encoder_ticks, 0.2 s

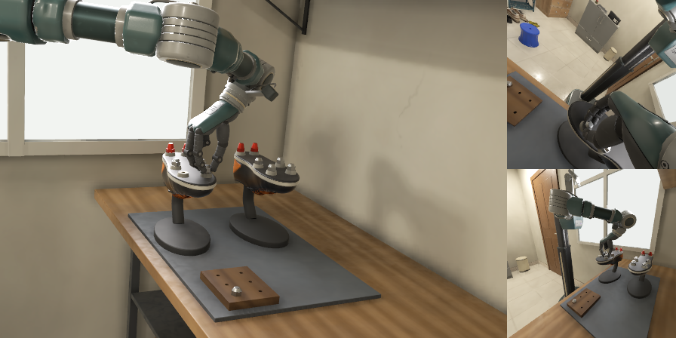R joints 88 54 -103 81 -66 104 41, 461 -300 202, 1 -1 -100, -97 23 -1, 12, tips 15 33 125, 24 60 126, 6 59 124, -10 42 56, -22 42 51. Torso joints 751. Base. Camera -385 -1273 533, 69 68 -25, 72 -69 10
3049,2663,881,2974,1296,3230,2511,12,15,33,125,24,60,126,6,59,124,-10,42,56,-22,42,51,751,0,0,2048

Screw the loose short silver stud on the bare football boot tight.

3074,2727,841,2979,1410,3098,2715,0,18,48,120,23,53,123,6,55,123,-10,42,56,-21,42,51,752,0,0,2048
